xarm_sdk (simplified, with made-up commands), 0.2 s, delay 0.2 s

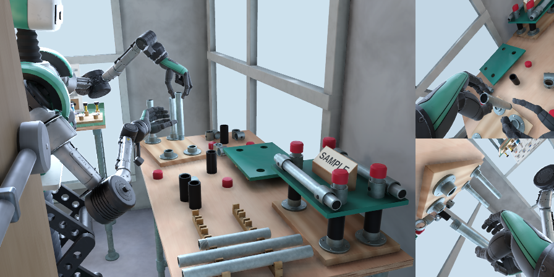R 442 182 180, 97 23 7, -22 97 -5, 44, tips 15 17 124, 21 76 125, 4 76 125, -13 76 122, -28 79 109. L 482 195 269, 0 0 -100, -96 29 0, 19, tips 15 -29 124, 24 -63 125, 6 -62 125, -10 -43 55, -22 -41 51. Base. Camera 183 -1182 566, 27 91 -32, 96 -29 -3
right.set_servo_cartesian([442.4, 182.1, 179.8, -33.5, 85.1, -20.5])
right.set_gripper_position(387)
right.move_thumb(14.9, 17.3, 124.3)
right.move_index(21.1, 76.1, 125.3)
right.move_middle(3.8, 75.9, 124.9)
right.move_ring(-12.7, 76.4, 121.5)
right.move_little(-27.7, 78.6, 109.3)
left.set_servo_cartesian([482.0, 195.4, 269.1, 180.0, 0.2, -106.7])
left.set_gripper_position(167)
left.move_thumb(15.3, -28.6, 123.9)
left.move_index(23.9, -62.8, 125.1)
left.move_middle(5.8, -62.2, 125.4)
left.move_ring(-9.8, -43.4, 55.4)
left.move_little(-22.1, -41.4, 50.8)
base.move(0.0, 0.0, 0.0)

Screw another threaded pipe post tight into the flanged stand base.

right.set_servo_cartesian([421.7, 177.8, 178.4, -32.8, 85.0, -19.9])
right.set_gripper_position(388)
right.move_thumb(15.2, 17.6, 124.3)
right.move_index(21.1, 76.2, 125.3)
right.move_middle(3.8, 76.0, 124.9)
right.move_ring(-12.7, 76.4, 121.6)
right.move_little(-27.9, 78.6, 109.3)
left.set_servo_cartesian([528.2, 239.4, 270.1, 179.8, 0.1, -119.6])
left.set_gripper_position(35)
left.move_thumb(16.3, -51.6, 114.9)
left.move_index(22.0, -50.8, 121.2)
left.move_middle(5.8, -50.2, 119.4)
left.move_ring(-9.9, -43.6, 55.2)
left.move_little(-21.7, -41.5, 50.8)
base.move(-0.1, 0.0, 0.0)
